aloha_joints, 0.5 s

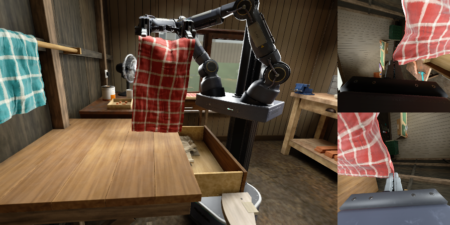R joints 30 23 33 82 -146 -48 8, 594 -163 1273, 51 76 -40, 23 33 92, 2. L joints -61 50 4 68 111 -115 -154, 418 -57 1277, 51 76 -41, -22 -34 -91, 2. Torso joints 594. Base. Camera 987 480 1156, -62 -73 -28, -77 64 4
[-1.065, 0.881, 0.066, 1.195, 1.939, -2.009, -2.694, 0.02, 0.523, 0.394, 0.579, 1.439, -2.550, -0.846, 0.148, 0.02, 0.594, 0.000, 0.000, 0.000]

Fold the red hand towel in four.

[-1.065, 0.881, 0.066, 1.195, 1.939, -2.009, -2.693, 0.00, 0.523, 0.394, 0.579, 1.439, -2.551, -0.846, 0.148, 0.00, 0.594, 0.000, 0.000, 0.001]
